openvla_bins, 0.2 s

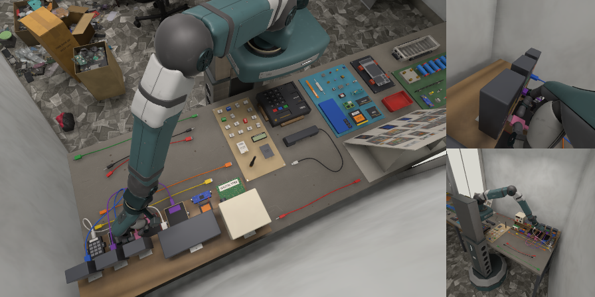R -269 275 718, 17 65 74, -91 38 -13, 4, tips 18 33 107, 22 58 109, 7 46 63. Base. Camera 1690, 3 -38 -93

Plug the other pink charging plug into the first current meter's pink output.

128 129 127 127 129 127 0 129 132 126 129 125 125 128 128 128 128 128 128
